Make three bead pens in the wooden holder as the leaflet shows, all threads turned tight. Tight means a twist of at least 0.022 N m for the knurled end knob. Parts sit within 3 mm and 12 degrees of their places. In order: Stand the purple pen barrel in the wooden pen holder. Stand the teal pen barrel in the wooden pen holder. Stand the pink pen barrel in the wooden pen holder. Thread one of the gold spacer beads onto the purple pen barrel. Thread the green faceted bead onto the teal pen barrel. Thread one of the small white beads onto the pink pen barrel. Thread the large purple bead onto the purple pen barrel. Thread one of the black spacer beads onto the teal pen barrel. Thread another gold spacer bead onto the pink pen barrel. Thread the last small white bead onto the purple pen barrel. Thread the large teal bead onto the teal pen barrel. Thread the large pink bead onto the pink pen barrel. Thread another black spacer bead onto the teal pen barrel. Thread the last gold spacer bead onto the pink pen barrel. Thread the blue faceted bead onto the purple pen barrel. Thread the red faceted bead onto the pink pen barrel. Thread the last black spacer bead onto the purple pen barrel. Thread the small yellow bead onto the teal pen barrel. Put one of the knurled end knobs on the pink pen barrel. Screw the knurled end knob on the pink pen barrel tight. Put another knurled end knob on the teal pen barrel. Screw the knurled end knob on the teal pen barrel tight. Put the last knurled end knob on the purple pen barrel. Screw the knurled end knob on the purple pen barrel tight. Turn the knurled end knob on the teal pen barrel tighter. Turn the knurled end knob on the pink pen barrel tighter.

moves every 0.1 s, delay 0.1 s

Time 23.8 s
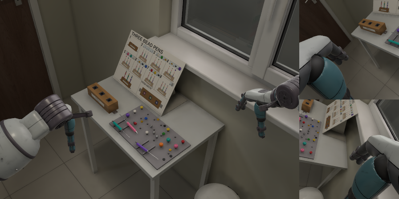C542 R597701446500600499468501595119t521486652i530630654m506630655e656640319 L431712439500600500533500405119t522514652i530370654m506370654e356694344

hold
R500499500
R500497500e502503502 L500501500
R500494500e505505501 Le500497498
R500491500e505503501 Le500495497
R501488499e504499501 L500501500e500494496
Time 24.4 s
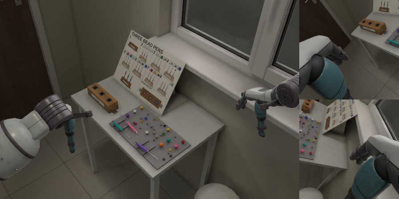C542 R597700446500600499468501595119t521486652i530630654m506630655e657641320 L431712439500600500533500405119t522514652i530370654m506370654e356694343

R500486499e504496501 Le500493496
R500484500e504494502 Le500492495
R500482500e504492502 L500501500e500491494
R500480500e504491502 Le500490494
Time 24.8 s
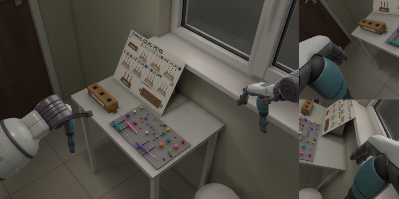C542 R597693446500600500468500595119t521486652i530630654m506630655e659640320 L431712439500600500533500405119t522514652i530370654m506370654e356691342

R500480500e504490502 Le500489494
R500479500e503489502 Le500489494
R500477500e503489502 Le500489494
R499477500e503489502 Le500489494
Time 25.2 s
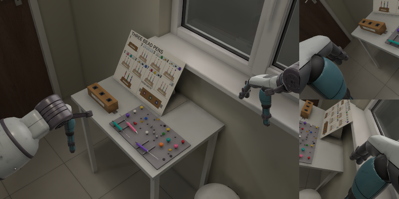C542 R597685446500600499468501595119t521486652i530630654m506630655e660636321 L431712439500600500533500405119t522514652i530370654m506370654e356686339

R500476501e503488502 Le500488494
R500477500e503488502 Le500488494
R500478500e503488502 Le501488495
R500480500e502487502 Le501487495
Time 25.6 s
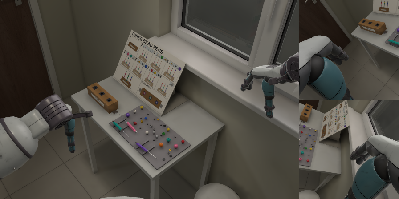C542 R597675446500600499468501595119t521486652i530630654m506630655e661631322 L431712439500600500533500405119t522514652i530370654m506370654e356681337

R500481500e502488502 L500500500e501487495
R499483500e502489502 Le501487495
R499486500e502491502 Le501489495
R500488500e502493502 L500499500e501491496
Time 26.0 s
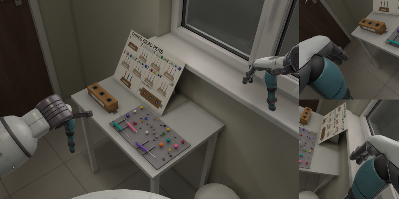C542 R597667446500600499468501595119t521486652i530630654m506630655e662626323 L431712439500600500533500405119t522514652i530370654m506370654e357676335

R500491501e501496502 Le500494497
R500493501e501498501 Le500495498
hold
hold
